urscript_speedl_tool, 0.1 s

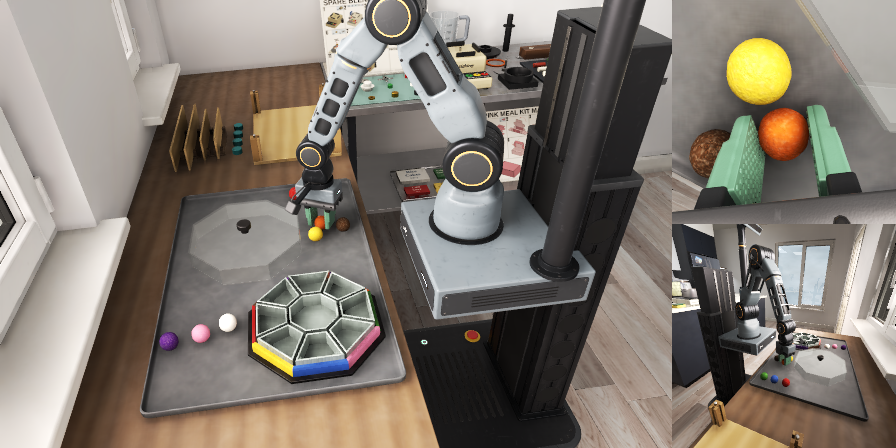R -71 724 1000, 0 100 0, -93 0 37, 33. Base. Camera 753, -3 59 80, 100 5 0

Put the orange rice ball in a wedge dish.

speedl(in_tool([0.000, 0.000, -0.010, 0.00, 0.00, 0.00]), a=5)
rq_move(173)
set_base([0.000, 0.000, 0.00])
